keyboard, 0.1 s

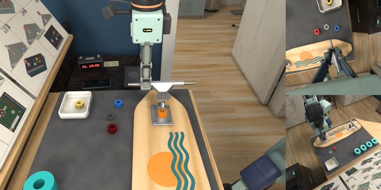R 8 334 463, 0 100 -1, -4 1 100, 15. Base. Camera 466, 0 64 77, 100 0 0

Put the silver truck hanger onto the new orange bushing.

> f1 x15
